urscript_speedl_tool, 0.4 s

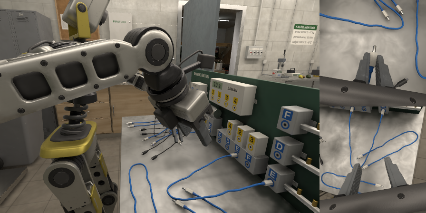R 79 159 325, 47 81 35, 60 0 -80, 45. L 87 346 651, 16 74 -66, -97 1 -23, 12. Base. Camera 445, 0 29 96, 100 -1 0

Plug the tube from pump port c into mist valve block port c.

speedl(in_tool([0.000, 0.000, 0.000, 0.00, 0.00, 0.00]), a=5) # right
rq_move(150) # right
speedl(in_tool([0.000, -0.105, -0.020, 0.76, 0.01, -0.83]), a=5) # left
rq_move(254) # left
set_base([0.000, 0.000, 0.000])
